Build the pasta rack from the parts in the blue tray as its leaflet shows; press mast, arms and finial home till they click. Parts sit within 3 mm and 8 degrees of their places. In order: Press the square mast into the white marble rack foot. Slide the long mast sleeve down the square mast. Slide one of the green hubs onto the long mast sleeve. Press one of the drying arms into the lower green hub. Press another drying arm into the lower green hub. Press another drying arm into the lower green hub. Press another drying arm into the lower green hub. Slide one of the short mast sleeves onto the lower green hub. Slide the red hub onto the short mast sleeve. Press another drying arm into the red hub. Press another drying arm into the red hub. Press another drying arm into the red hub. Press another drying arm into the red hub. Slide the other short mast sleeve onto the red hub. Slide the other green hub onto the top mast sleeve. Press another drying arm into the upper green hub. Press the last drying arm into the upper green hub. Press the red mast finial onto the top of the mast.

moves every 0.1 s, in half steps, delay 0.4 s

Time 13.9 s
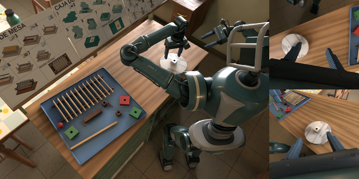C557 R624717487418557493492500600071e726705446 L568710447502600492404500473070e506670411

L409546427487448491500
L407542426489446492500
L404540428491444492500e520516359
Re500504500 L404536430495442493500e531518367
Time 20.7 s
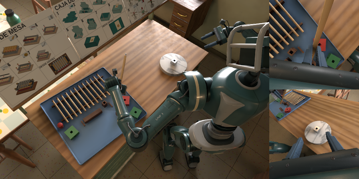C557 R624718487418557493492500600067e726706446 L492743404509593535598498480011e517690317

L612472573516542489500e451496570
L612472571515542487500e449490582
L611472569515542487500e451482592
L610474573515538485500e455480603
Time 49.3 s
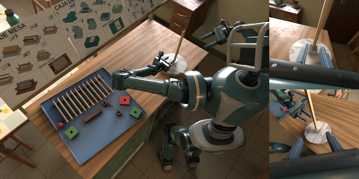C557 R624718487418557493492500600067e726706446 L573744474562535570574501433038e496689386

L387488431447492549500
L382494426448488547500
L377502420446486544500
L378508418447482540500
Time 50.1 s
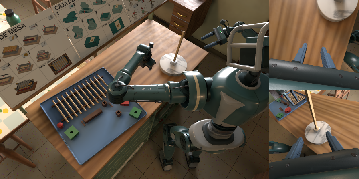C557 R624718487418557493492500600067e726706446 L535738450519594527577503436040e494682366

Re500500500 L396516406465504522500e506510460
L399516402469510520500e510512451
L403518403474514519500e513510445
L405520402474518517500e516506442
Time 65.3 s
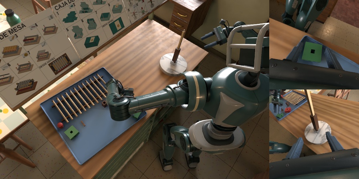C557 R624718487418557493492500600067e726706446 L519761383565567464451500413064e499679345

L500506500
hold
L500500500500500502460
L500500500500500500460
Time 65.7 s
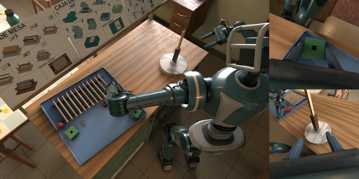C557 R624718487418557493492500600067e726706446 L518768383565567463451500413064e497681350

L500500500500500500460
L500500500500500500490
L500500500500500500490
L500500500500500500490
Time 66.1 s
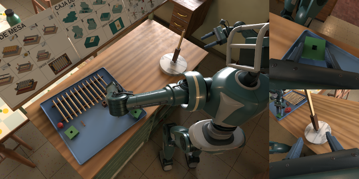C557 R624718487418557493492500600067e726706446 L518768383564567463451500413058e497681351

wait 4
L500484500
L500464500500498500500
L503436505500496500500e513492454
L509414514500494500500e518492449
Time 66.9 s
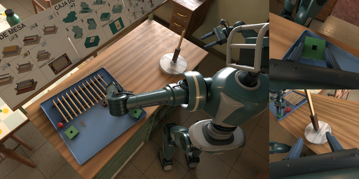C557 R624718487418557493492500600067e726706446 L518768383564567463451500413057e497681351

L526404536500484500500e516496458
L542408557500472502500
L554416578500462502500
L560422589498458502500
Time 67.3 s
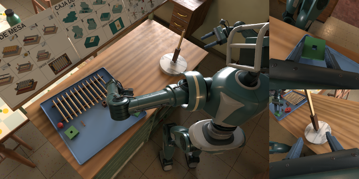C557 R624718487418557493492500600067e726706446 L519759384565567465453500412057e498680346

L563426594498456502500
L564428596500456500500
L565428594500458498500
L564428596501458496500
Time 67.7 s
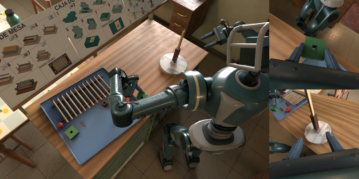C557 R624718487418557493492500600067e726706446 L526743394569569477468499405057e501679339

L564428596501460494500
L564426598504462493500
L562426598506464491500
L562426598506466491500
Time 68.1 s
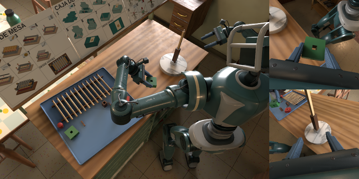C557 R624718487418557493492500600067e726706446 L541726416572569500502498400057e500679342

L562428598506466491500
L564428598506466491500
L564428598505466493500
L562430598505466497500
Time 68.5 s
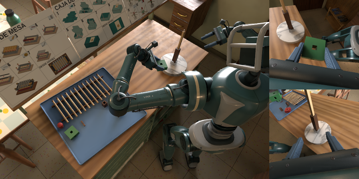C557 R624718487418557493492500600067e726706446 L553711436573566521528499404057e497680351

L564436598502466500500e508480614
L566440599500466502500
L565444594497468505500
L560454585495470507500
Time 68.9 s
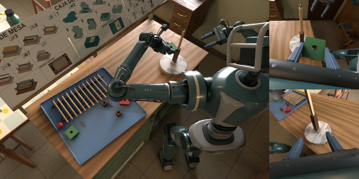C557 R624718487418557493492500600067e726706446 L566696456568562539549500413057e494680368

L549470571495476507500
L537490552495482505500
L520510533498490502500
L509524516
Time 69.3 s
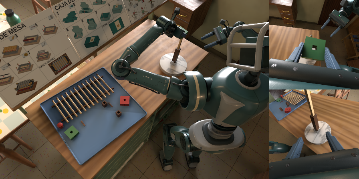C557 R624718487418557493492500600067e726706446 L579684475557564552568500427057e498674393

L503522505500498500500
hold
hold
hold
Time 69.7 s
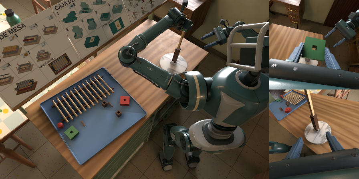C557 R624718487418557493492500600067e726706446 L585683485549567556575500434057e505669408

hold
L500504502
L500508502
L500512500502500500500
L498512500
L500512500
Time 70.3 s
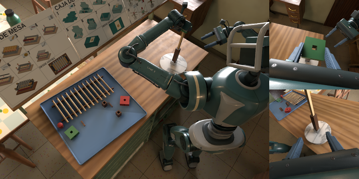C557 R624718487418557493492500600067e726706446 L586685485548567556576500435057e505670408

L500510500
L500510500
L500512500
L500512500
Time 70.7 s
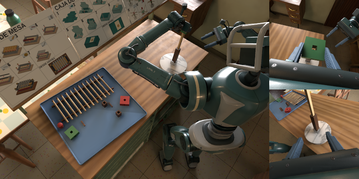C557 R624718487418557493492500600067e726706446 L586687485548567557576500435057e504671408

L500512500
L500510500
L500510500
hold
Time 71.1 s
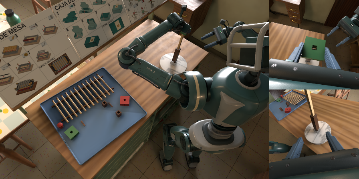C557 R624718487418557493492500600067e726706446 L586689485548567557576501435057e504672407

hold
hold
L500514500
L500532500e497506495
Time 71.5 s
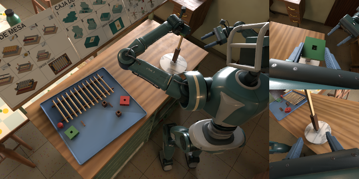C557 R624718487418557493492500600067e726706446 L586692485548567557576500435057e504673407

L498556500e495514493
L498570500e492522490
L500582500e495530495
L500586500e495530495
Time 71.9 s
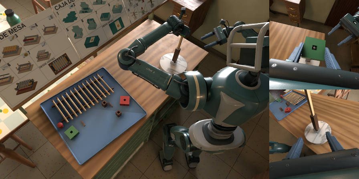C557 R624718487418557493492500600067e726706446 L586694485548567557576501435057e504673407

L500584500e496528497
L500576500500498498500
L500558500
L500540500
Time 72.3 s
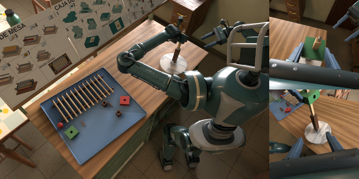C557 R624718487418557493492500600067e726706446 L586709485548567557576501435057e503677406

L500524500
L500516500
L500508500
hold
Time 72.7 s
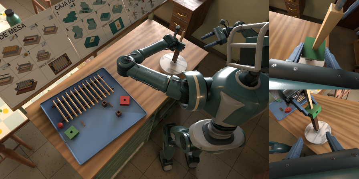C557 R624718487418557493492500600067e726706446 L586723485548566557576500435057e503683405

hold
L500502500498500500512
hold
L500500500
hold
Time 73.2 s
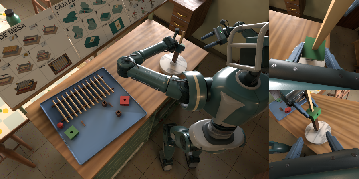C557 R624718487418557493492500600067e726706446 L586726485548566557576500435057e503684405

hold
hold
hold
R490512500 L491488492
R478526500 L482474480
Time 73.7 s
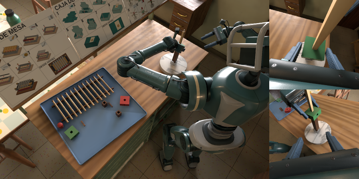C557 R624718487418557493492500600067e726706446 L586726485548567557576500435069e503684405

R466540497 L466460465500502502500
R460548496 L452458454497506504500
R458552498 L433474450492514509500
R458550498 L416500449485524513460
R458550498 L398524449482536519460
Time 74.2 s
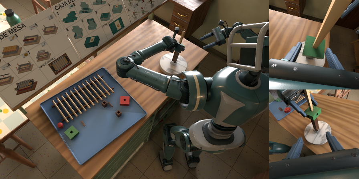C557 R623720487418557493492500600067e725707446 L584724484548567557576500436069e501683403

R459550500 L386538447479546522460
R460552498 L380544446481550525463
R460552498 L379546443485554526500
R458550498500502500500 L377546443489556526500
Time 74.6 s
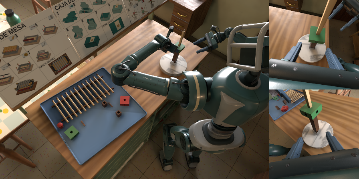C557 R614731486418557493491500600067e719712447 L571718473549572549570501429066e496681389

R458550498e467516504 L376544445491560525500
R459550500 L374544446495562525500
R459550500 L374544446497564524500
R458548498 L372544446501564525500
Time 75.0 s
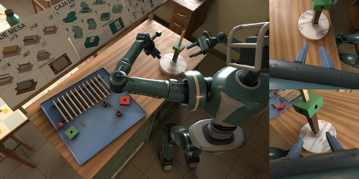C557 R606740486418557493491500600067e712717448 L550725463549584526547500412034e495682380

R458546496 L372544448503564525500
R458540498 L371544450507564526500
R460536496 L371546452509564526500
R470532498 L371546454513562527500
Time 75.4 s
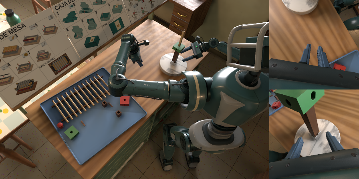C557 R597752486418557493492500600067e704721448 L522735450537593501500501400020e494682376

R484526499 L378544457515560527500
R494514501 L399548466514552523500
L425552475511540516500
L454552487508522510500
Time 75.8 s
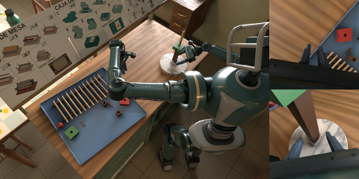C557 R588761485418557493492500600067e695725448 L496743440519598493456502410020e494682370

L479544494505510505500
L496526499
hold
hold
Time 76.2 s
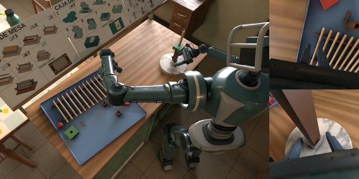C557 R586764485418557494492500600067e692726447 L475753432502600498427500432020e495682364

hold
hold
R500502500
R500506500
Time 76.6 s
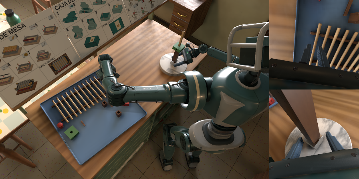C557 R586764485418558494492500600067e693726447 L472759432500600500424500435020e495682364

R500512500
R500514500
R500514500
R500518498
R502524498
R502530500
